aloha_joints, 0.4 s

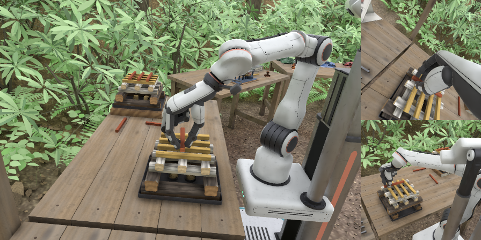R joints -39 -19 115 -41 65 26, 447 242 209, -2 1 -100, 100 7 -2, 10, tips 22 51 176, 33 82 177, 9 82 177, -14 61 79, -31 59 72. Torso joints 339. Base. Camera 443 921 600, 2 -91 -42, -100 -5 6
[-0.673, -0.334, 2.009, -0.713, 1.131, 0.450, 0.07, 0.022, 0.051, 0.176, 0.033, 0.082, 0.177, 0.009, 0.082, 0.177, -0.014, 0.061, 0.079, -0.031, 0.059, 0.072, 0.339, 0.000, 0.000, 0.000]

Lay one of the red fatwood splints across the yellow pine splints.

[-0.690, -0.341, 2.037, -0.757, 1.161, 0.513, 0.00, 0.022, 0.058, 0.174, 0.033, 0.079, 0.176, 0.008, 0.079, 0.177, -0.014, 0.062, 0.079, -0.031, 0.059, 0.072, 0.339, 0.000, 0.000, 0.000]
